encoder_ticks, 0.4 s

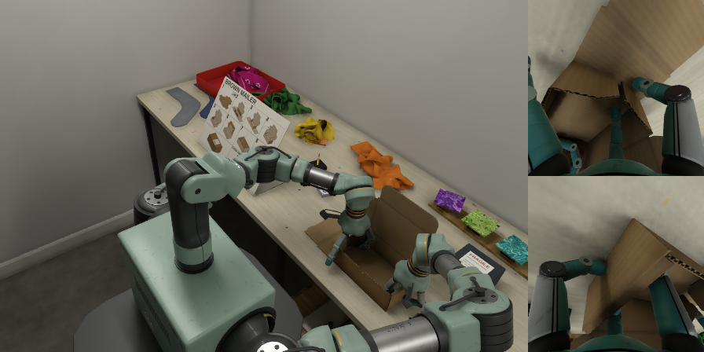R joints 99 27 -121 85 -93 63 125, 584 -138 17, 7 17 -98, 0 98 17, 6, tips 0 -23 132, 3 0 133, -7 0 132. L joints 81 17 -86 79 -137 104 98, 592 60 33, 10 -1 -99, 38 93 3, 105, tips 0 35 146, 96 -55 128, -31 -18 147. Torso joints 330. Base. Camera -149 -433 984, 48 61 -63, 80 -60 3
3175,2359,670,3015,992,2760,3467,6,0,-23,132,3,0,133,-7,0,132,2973,2239,1065,2950,492,3230,3158,105,0,35,146,96,-55,128,-31,-18,147,330,0,0,2048

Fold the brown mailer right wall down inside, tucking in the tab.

3174,2360,670,3014,993,2759,3467,16,0,-7,122,-20,-11,110,16,-9,110,2974,2243,1065,2957,492,3232,3161,105,0,35,146,97,-55,128,-30,-18,147,330,0,0,2048
